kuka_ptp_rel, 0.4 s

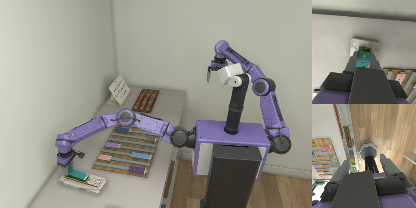R joints 146 -11 47 44 30 -132 89, 489 30 1268, 0 0 -100, 0 -100 0, 94. L joints 153 68 -104 52 69 -79 -16, -10 844 920, 2 8 -100, 97 -23 0, 39. Torso joints 729. Base. Camera -972 280 1998, 84 7 -54, 9 -100 1

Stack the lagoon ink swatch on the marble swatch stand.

R: PTP_REL {A1 -0.02, A2 -0.07, A3 0.01, A4 -0.09, A5 0.05, A6 -0.07, A7 0.06}
L: PTP_REL {A1 0.12, A2 1.03, A3 -0.03, A4 -1.41, A5 -0.02, A6 -0.18, A7 0.52}
L: GRIP(33.1)
